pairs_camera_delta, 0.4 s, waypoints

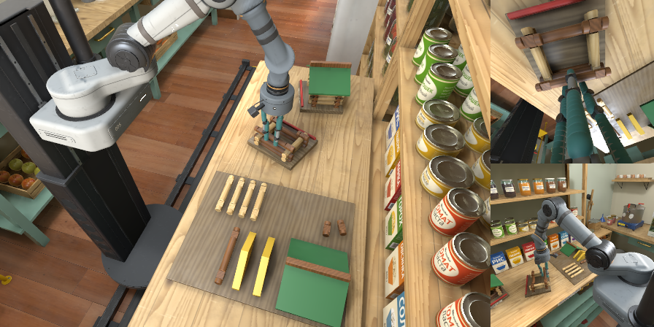R 95 -87 1033, 1 64 77, 98 14 -13, 30. Base. Camera 814, -1 -65 -76

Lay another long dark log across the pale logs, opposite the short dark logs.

position x=+0 y=+5 z=+3 rotation rx=+0.0 ry=+0.0 rz=+0.1 grip=-7 | base forward=+0 left=+0 turn_left=+0.0
